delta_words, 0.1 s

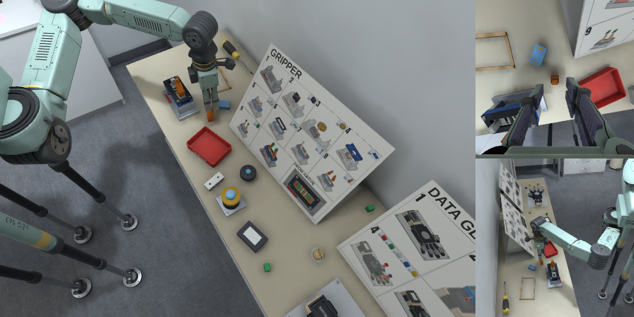R -89 687 600, 0 100 0, 31 0 -95, 40. Base. Camera 784, 0 87 49, 100 0 0

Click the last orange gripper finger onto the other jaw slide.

R down 3 B500500500
